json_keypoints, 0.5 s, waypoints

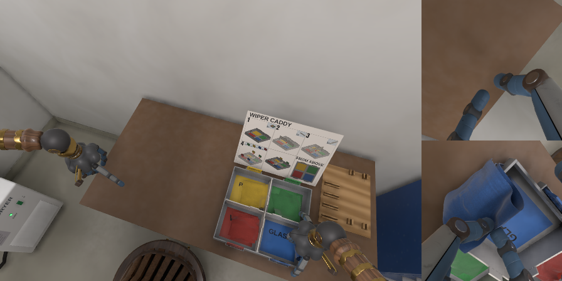R 434 -577 93, 0 0 -100, 0 100 0, 0, tips 0 -9 179, 116 0 177, 0 10 179, -116 0 177. L 455 321 167, 8 -2 -100, -96 27 -9, 16, tips 0 18 179, 146 0 158, 0 -18 179, -146 0 157. Base. Camera 257 -259 1090, 45 15 -88, 31 -95 0
{"right": {"points": [433.1, -577.2, 213.3, 433.6, -587.4, 93.3, 433.6, -567.4, 93.3], "thumb": [0.0, -8.8, 179.1], "index": [115.8, 0.0, 177.0], "middle": [0.2, 10.2, 178.9], "ring": [-116.1, 0.0, 177.0]}, "left": {"points": [445.0, 323.2, 286.4, 437.7, 325.8, 165.3, 472.6, 315.8, 168.5], "thumb": [0.0, 17.7, 178.6], "index": [145.8, -0.1, 157.6], "middle": [0.0, -18.4, 178.6], "ring": [-146.0, 0.0, 157.3]}, "base": [0.0, 0.0, 0.000]}

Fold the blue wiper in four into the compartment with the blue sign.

{"right": {"points": [433.0, -541.4, 213.1, 433.5, -551.5, 93.1, 433.5, -531.5, 93.1], "thumb": [0.0, 21.4, 157.0], "index": [115.5, 0.0, 177.1], "middle": [0.2, -31.8, 144.2], "ring": [-115.8, 0.0, 177.2]}, "left": {"points": [444.9, 323.2, 286.5, 437.6, 325.7, 165.4, 472.5, 315.7, 168.6], "thumb": [0.0, 17.9, 179.0], "middle": [-0.3, -18.3, 178.6], "ring": [-145.6, 0.0, 157.5]}, "base": [0.0, -0.1, 0.000]}
